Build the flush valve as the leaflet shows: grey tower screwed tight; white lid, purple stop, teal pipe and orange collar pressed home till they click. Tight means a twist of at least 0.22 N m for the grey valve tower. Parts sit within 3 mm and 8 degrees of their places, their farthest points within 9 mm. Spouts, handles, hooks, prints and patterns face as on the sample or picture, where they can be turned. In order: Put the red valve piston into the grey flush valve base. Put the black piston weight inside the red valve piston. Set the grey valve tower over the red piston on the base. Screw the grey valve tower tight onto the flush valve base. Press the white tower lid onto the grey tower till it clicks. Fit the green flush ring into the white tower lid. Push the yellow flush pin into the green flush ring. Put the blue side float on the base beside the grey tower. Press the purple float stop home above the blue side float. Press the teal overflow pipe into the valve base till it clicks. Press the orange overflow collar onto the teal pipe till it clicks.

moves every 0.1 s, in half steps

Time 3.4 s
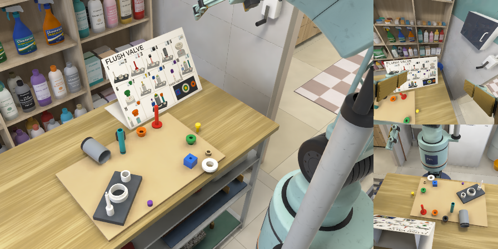C542 R534619524472570565591499541176e605492385

R500500500500500500460
R494508497500500500460
R486520495497502500460
R476534490494502500460
R466548486491502497460
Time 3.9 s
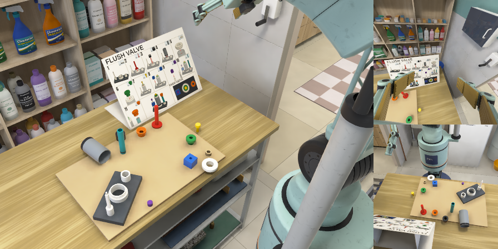C542 R530624522473572563592500539136e603492388

R462558482491504497460
R453568479490504499460
R446580475487504499460
R440590472486504497460
R440592472486504497460
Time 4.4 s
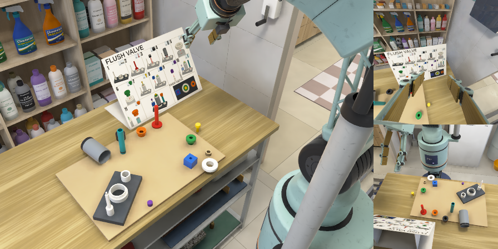C542 R516644516479579557594500535073e590492404

R442588471486504497460
R443588472484504499500
R442588474484504499500
R442588474486504497500
R440586472486504497500
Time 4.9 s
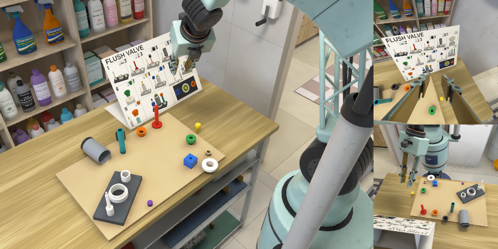C542 R501666510484585550595500530040e566498422

R442586474486506497500
R443586472486506497500
R440586472486504497500
R445580474487504499500
R447574479487504499500
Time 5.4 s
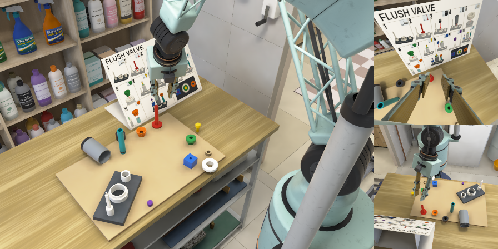C542 R484691502492591539597499523040e540509435

R463562486490502499500
R477546497
R492526500497500503500
R497508503
hold
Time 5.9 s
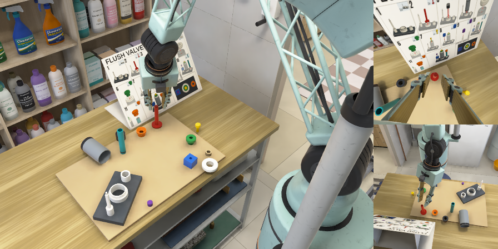C542 R479700501493593536598499522040e529516441

hold
hold
R499510504
R497520509
R495532514
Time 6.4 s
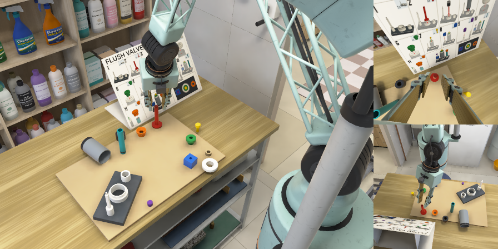C542 R479703502492593536598500522040e528517442

R493534516
R493530513
R496518510
R499506504
hold
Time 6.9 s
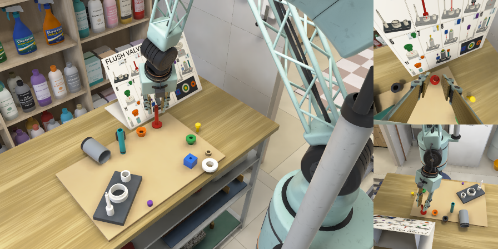C542 R478709505492593536598500522040e523522447

hold
hold
R500500500500500500472
hold
hold
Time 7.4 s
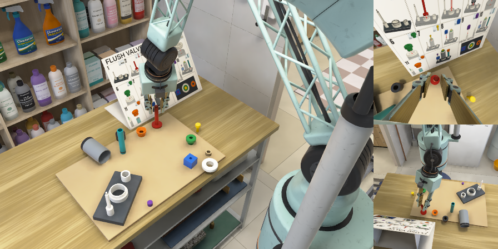C542 R478709505492593536598500522028e523522447

hold
hold
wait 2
R500500500500500500497
hold
hold
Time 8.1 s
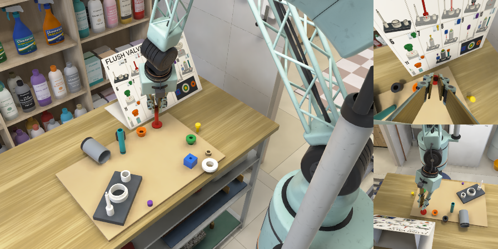C542 R478709505492593536598500522015e523522447

hold
hold
R500498500
R500490500e503490500
R500478500e501478501
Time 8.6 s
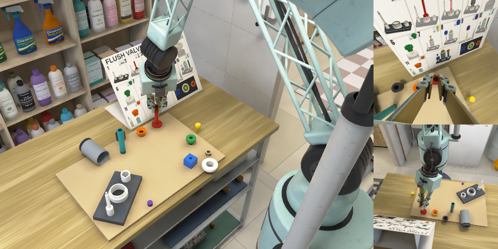C542 R478707505492593536598500522015e523521447

R500464500e501464501
R500454500e504456499
R500448500e510452496
R500456500e504458499
R500462500e500462503
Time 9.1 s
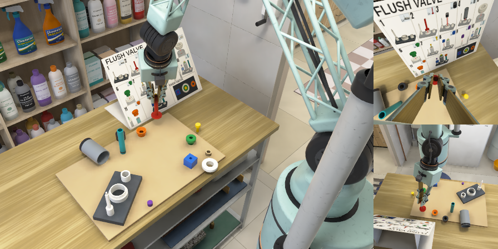C542 R478696505492593536598500522015e524510446

R500464500e499460501
R501460499e500460500
R500458500e503458500
R500460500e501460501
R500462500e499460501
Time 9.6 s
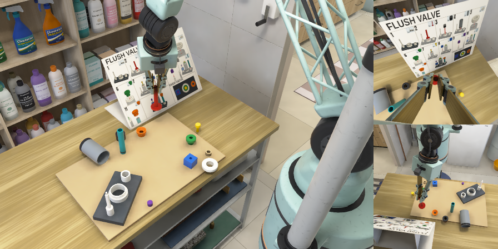C542 R478685505492593536598500522015e524499446

R500462500e499460501
R500462500e499460501
R500468500e496464504
R500480500e493474507
hold
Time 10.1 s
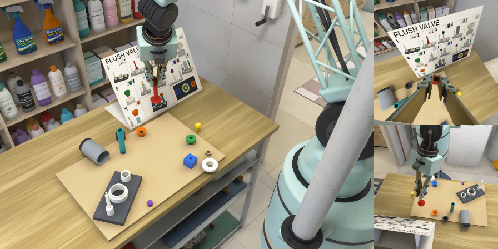C542 R478676505492593536598500522015e523490447

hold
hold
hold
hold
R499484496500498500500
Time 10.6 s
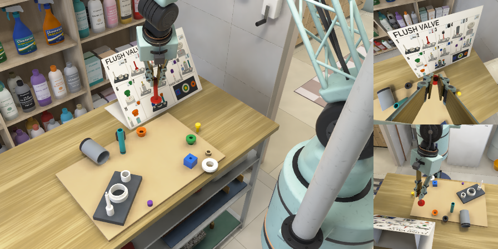C542 R478676505492593536598500522015e523489447

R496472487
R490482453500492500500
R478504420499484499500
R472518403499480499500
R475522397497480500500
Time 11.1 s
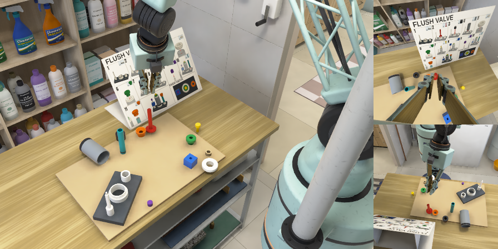C542 R473675487488593535594499534012e522487438

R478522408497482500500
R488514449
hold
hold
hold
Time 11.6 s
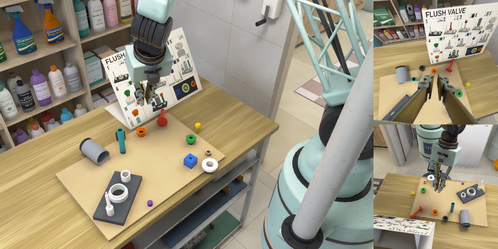C542 R471677478486593533592499539012e518487432

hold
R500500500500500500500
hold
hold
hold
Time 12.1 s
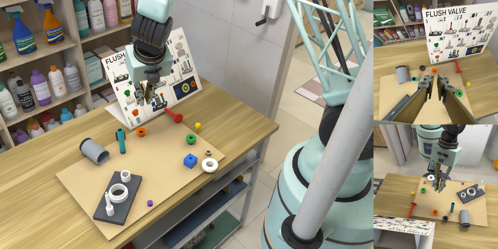C542 R471677478486593533592500539012e518487432

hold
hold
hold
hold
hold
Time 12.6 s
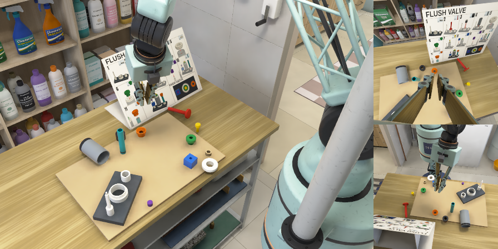C542 R471677478486593533592500539012e518487432

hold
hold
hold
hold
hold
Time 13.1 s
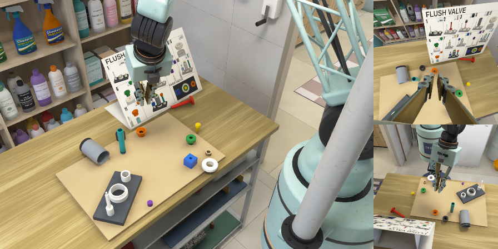C542 R471677478486593533592500539012e518487432

hold
hold
R510506513500500500528
R522514529
R537524553
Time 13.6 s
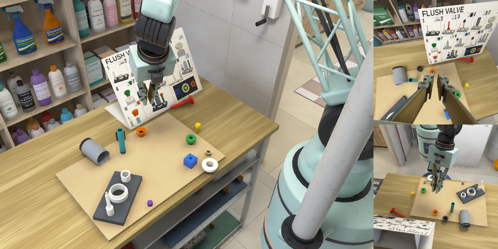C542 R474679482486593533592500539016e518488435

R550530569
R559534580501500501500
R562536583
R562538583
R563538584
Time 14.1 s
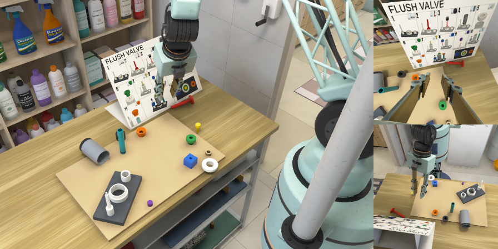C542 R490689504485593533592501540040e522494457

R562538586
R563538584503502500500
R559536580
R555532573
R542524558
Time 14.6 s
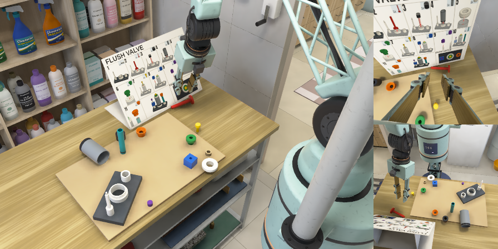C542 R505698524485593533592501539040e531503479

R529518539
R514510520
R506504508504502499500
hold
hold
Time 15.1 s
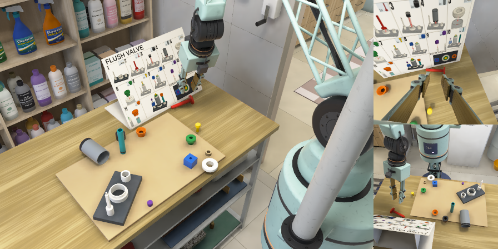C542 R509701530485593534592500539040e533506485

hold
R496506501501514501483
R490512504503528503500
R485518507506540503500
R483520509509550503500
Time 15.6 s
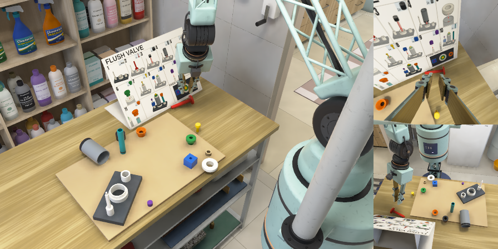C542 R507704531492592539599502516023e527509484

R483524509511554503500
R483526509513556501500
R485524510513558501500
R483524509514560503500
R482524510514562503500
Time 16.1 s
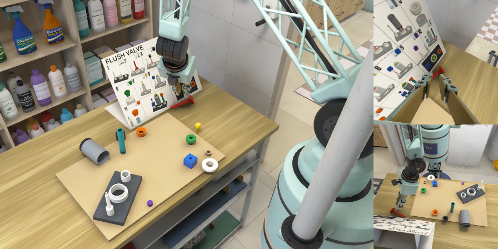C542 R502710534513587547592507462023e509519480

R480524509514562503500
R482524507513562504500
R483524506513564507500
R485524507511564508500
R490526510507550507500
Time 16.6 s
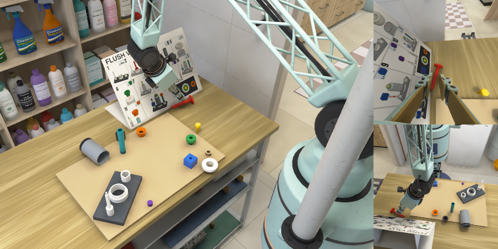C542 R498717536536584541555517418023e495532478

R500526511503534506500
R504518510501518504500
R501508504
hold
hold
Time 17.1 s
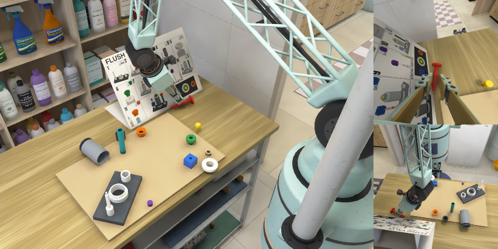C542 R498720537539584537544519412023e494537482

hold
R504512504
R507524510
R510530513
R510524510501498501500
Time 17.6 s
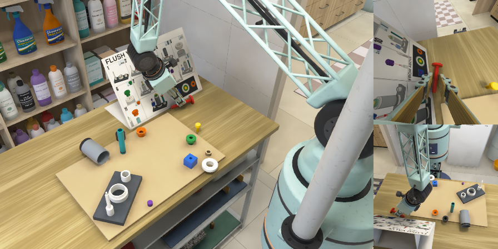C542 R500725539539584538545519413023e493541484

R510522510
R510520510
R506514506
R501506501
R500500500
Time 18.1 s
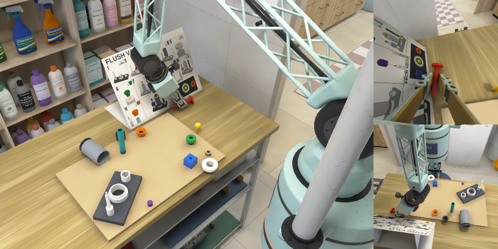C542 R502729541538584538545519413023e493544487

hold
hold
hold
hold
hold
R500500500500500500477
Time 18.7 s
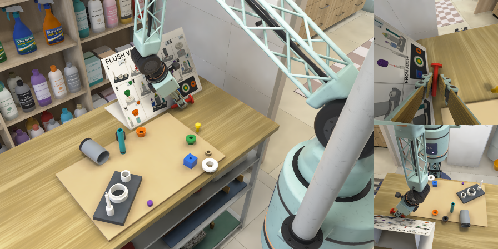C542 R502729541538584538545519413023e493544487

hold
hold
hold
hold
hold
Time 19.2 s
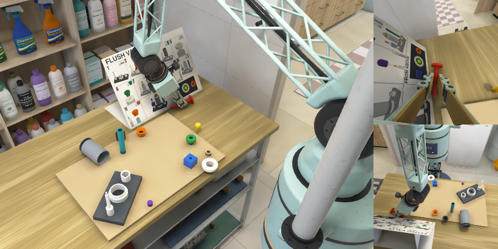C542 R502729541538584538545519413014e493544487

hold
hold
R500494500
R500474500
R499450493499500501500
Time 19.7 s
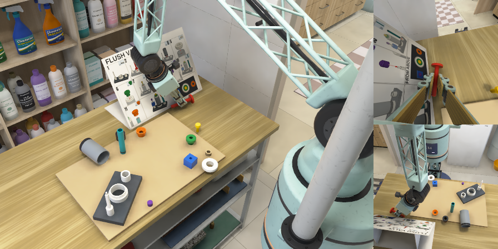C542 R502727541538584539546520413013e494542486

R491428475493496507500
R482422452486492514500
R475440431480488520500
R471466421478486526500
R469478417476486527500
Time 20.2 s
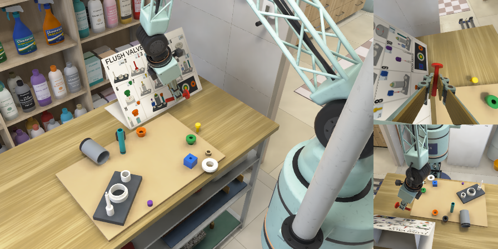C542 R496710527521592532551518416013e505520476

R472478414476486530500
R471478413475486531500
R471482413473488530500
R474484413473488530500
R476490415476488530500
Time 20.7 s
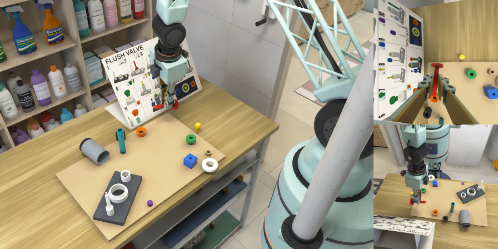C542 R488704507496598517556517419013e516506470

R478492411476490530500
R475496406475490531500
R472496403472490531500
R471496404472490531500
R469498406469490531500
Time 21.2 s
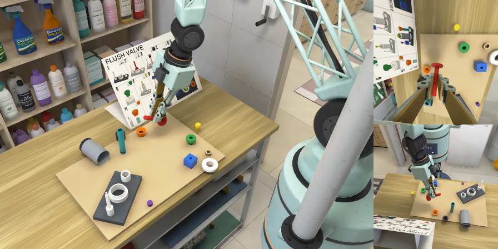C542 R480700483470595497559516421013e521504471

R468498407469490531500
R468500407468490530500
R466504406468492530500
R466508408468494530500
R466508408466494532500
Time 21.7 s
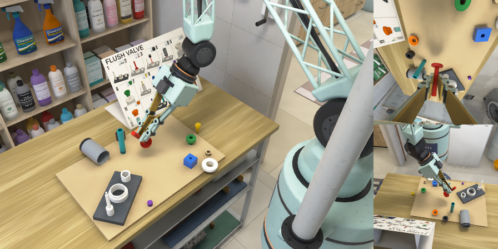C542 R471700458448581473560512421013e515515480

R468508407465494530500
R466510408466496529500
R466510408465496527500
R468510407465498527500
R471510413469498526500
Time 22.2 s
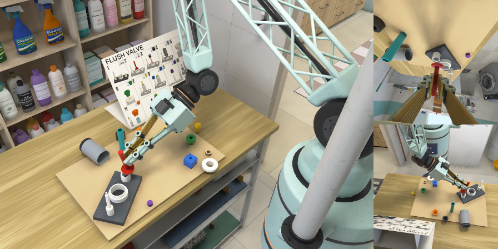C542 R461702430432554450561503421013e499541491

R475510425475498523500
R484518451480498517500
R493528476
R497524492494500506500
hold
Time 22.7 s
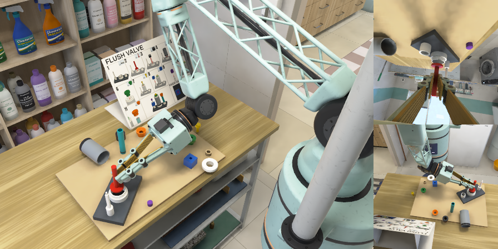C542 R457707419427537443561500421013e488565495

hold
hold
hold
R501506499
R503510497
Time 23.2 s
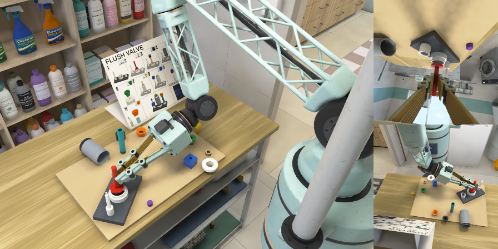C542 R457707418427537443561500421013e487565495

R501514499
R500518500
R500524500
R500532500
R499532499
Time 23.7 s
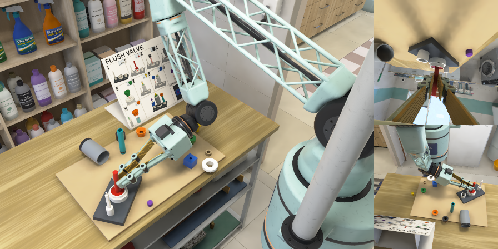C542 R457713418426537443561500421013e486573497

R500524500
R501514499
hold
hold
R500504500501498496540
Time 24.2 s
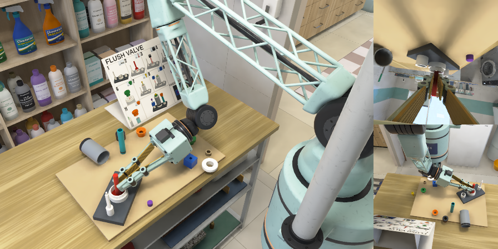C542 R457716418426536443561501421013e485577498

R500504500501498496540
R501504499501500499540
R501500499501500501540
R500500500500500500527
hold
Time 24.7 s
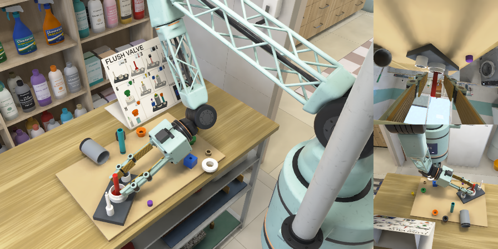C542 R457716418427537443562500421056e485576497

hold
hold
R501490501
R506474506
R506466517510494498500
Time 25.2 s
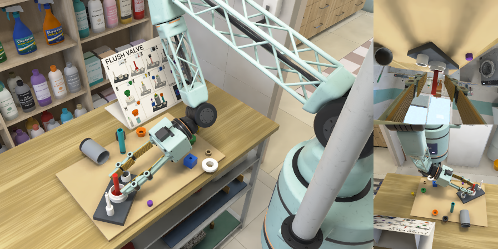C542 R457714419427537443561500421062e486573498

R500470537521482498500
R496476550531472497500
R492488559540468494500
R487498562548464491500
R484506568554462488500
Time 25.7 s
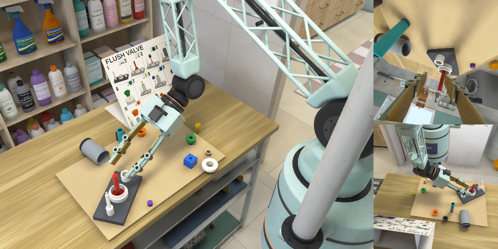C542 R456709432443556441579519442062e496544490

R484506571556464485500
R484506571559466485500
R481506571562466485500
R482506570562468485500
R482504570561470484500
